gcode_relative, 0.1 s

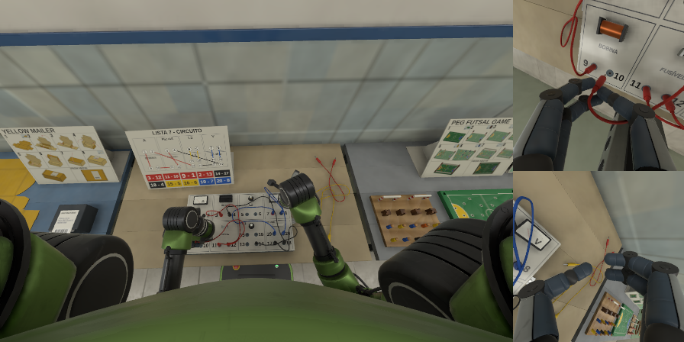R 411 -144 214, 69 -28 -67, 56 -38 74, 15, tips 0 -17 130, 12 16 131, -12 15 130. L 208 226 112, -19 34 -92, 18 -91 -37, 0, tips 0 6 142, 12 -13 146, -12 1 142. Base. Head 0 62. Camera 95 0 905, 47 0 -88, 0 -100 0

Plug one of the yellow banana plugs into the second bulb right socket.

T1 G91 G1 X-12.2 Y-16.9 Z-9.0 A-4.4 B2.4 C5.9 S14.9
T2 G91 G1 X-0.8 Y-0.3 Z0.5
T2 M100 (thumb) 0.0 -2.9 -2.9
T2 M100 (index) 0.0 -3.9 4.0
